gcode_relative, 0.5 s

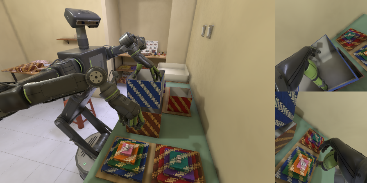R 454 -382 238, -1 0 -100, 100 0 -1, 38, tips 15 20 124, 24 74 126, 6 73 125, -10 40 66, -22 39 60. L 455 -113 319, 0 0 -100, -100 3 0, 96, tips 4 20 118, 21 -106 124, 3 -134 117, -13 -107 122, -28 -104 102. Base. Camera 574 -729 581, -22 85 -47, 97 25 0

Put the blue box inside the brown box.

T1 G91 G1 X0.0 Y0.0 Z0.0 A0.0 B0.0 C0.0 S37.8
T2 G91 G1 X1.7 Y-8.2 Z-27.1 A0.0 B1.6 C3.0 S96.0
